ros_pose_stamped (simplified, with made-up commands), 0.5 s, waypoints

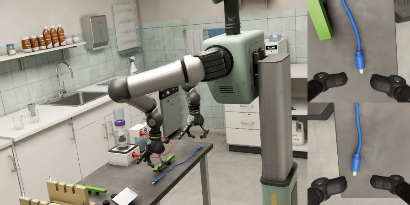R 381 -259 70, 2 -8 -100, 99 10 1, 28, tips 0 -23 129, 23 99 132, 0 22 130, -23 102 130. L 410 158 67, 5 7 -100, -96 28 -3, 27, tips 0 23 129, 23 -102 129, 0 -21 130, -23 -102 129. Base. Camera -465 1540 792, 51 -83 -24, -86 -50 -11
right_pose: {position: {x: 0.3812, y: -0.2592, z: 0.0704}, orientation: {x: 0.670, y: 0.741, z: -0.024, w: 0.035}}
right_gripper: {position: 0.0276}
right_thumb: {thumb_x: 0.0000, thumb_y: -0.0235, thumb_z: 0.1290}
right_index: {index_x: 0.0230, index_y: 0.0991, index_z: 0.1322}
right_middle: {middle_x: 0.0000, middle_y: 0.0218, middle_z: 0.1304}
right_ring: {ring_x: -0.0230, ring_y: 0.1016, ring_z: 0.1301}
left_pose: {position: {x: 0.4098, y: 0.1583, z: 0.0673}, orientation: {x: -0.599, y: 0.800, z: 0.013, w: 0.042}}
left_gripper: {position: 0.0270}
left_thumb: {thumb_x: 0.0000, thumb_y: 0.0233, thumb_z: 0.1290}
left_index: {index_x: 0.0230, index_y: -0.1023, index_z: 0.1289}
left_middle: {middle_x: 0.0000, middle_y: -0.0215, middle_z: 0.1304}
left_ring: {ring_x: -0.0230, ring_y: -0.1025, ring_z: 0.1292}
base: {forward: 0.0000, left: 0.0000, turn_left: 0.000}

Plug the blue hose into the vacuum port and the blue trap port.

right_pose: {position: {x: 0.3823, y: -0.2603, z: -0.0018}, orientation: {x: 0.743, y: 0.667, z: -0.029, w: 0.035}}
right_gripper: {position: 0.0282}
right_thumb: {thumb_x: 0.0000, thumb_y: -0.0241, thumb_z: 0.1291}
right_index: {index_x: 0.0230, index_y: 0.1040, index_z: 0.1275}
right_middle: {middle_x: 0.0000, middle_y: 0.0224, middle_z: 0.1303}
right_ring: {ring_x: -0.0230, ring_y: 0.1019, ring_z: 0.1301}
left_pose: {position: {x: 0.4132, y: 0.1541, z: -0.0031}, orientation: {x: -0.675, y: 0.737, z: 0.020, w: 0.039}}
left_gripper: {position: 0.0276}
left_thumb: {thumb_x: 0.0000, thumb_y: 0.0239, thumb_z: 0.1291}
left_index: {index_x: 0.0230, index_y: -0.1018, index_z: 0.1294}
left_middle: {middle_x: 0.0000, middle_y: -0.0214, middle_z: 0.1305}
left_ring: {ring_x: -0.0230, ring_y: -0.1023, ring_z: 0.1296}
base: {forward: 0.0003, left: 0.0000, turn_left: 0.000}
